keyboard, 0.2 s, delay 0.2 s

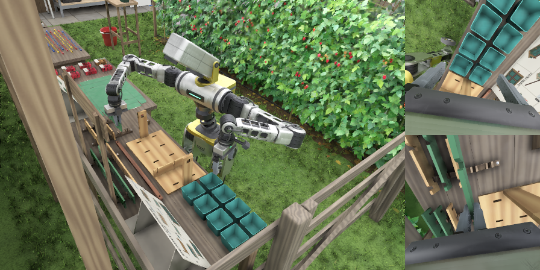R -429 959 1324, -1 100 0, 81 1 59, 7. L 123 860 916, 0 100 0, -58 0 -81, 110. Base. Camera 1105, 2 61 79, 100 -4 0

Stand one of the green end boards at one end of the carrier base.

R> d28 r10 s40 e1 x7
